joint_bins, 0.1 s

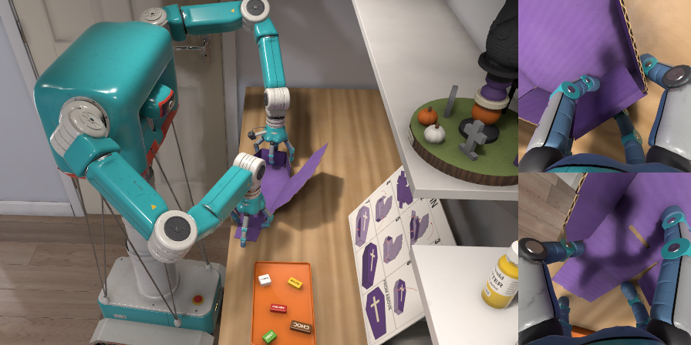R joints 51 39 -61 104 63 -91 75, 409 -159 7, 1 1 -100, 99 -10 1, 61, tips 0 -37 117, 78 0 121, 0 37 118, -80 0 120. L joints 92 41 -112 97 99 -43 62, 441 128 20, 0 -17 -99, -99 10 -1, 93, tips 0 53 123, 16 0 126, 0 -53 123, -12 0 125. Torso joints 485. Base. Camera 558 -1050 998, -10 74 -66, 99 14 1

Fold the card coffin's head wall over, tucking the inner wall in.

128 128 128 128 128 128 128 93 128 128 128 128 128 128 128 128 128 128 128 128 128 128 128 128 128 128 128 187 128 128 128 128 128 128 128 128 128 128 128 128 128 128 128 128
